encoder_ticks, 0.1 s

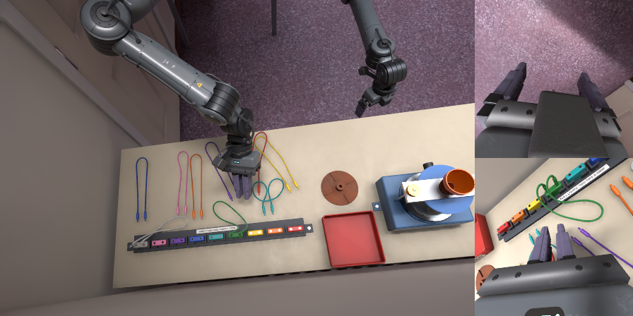R joints 98 65 -123 105 -40 -42 -16, 576 -440 843, 63 -30 -71, -63 -74 -24, 14. L joints 5 -1 -17 89 6 -94 12, 446 130 630, 0 0 -100, 0 -100 0, 94. Torso joints 339. Base. Camera 791 -454 1638, -37 5 -93, 43 89 -12
3162,2784,649,3247,1590,1567,1870,14,2100,2036,1850,3059,2113,984,2181,94,339,0,0,2048

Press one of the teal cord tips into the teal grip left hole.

3125,2772,647,3278,1690,1508,1618,14,2100,2036,1850,3058,2113,984,2181,94,339,0,0,2048
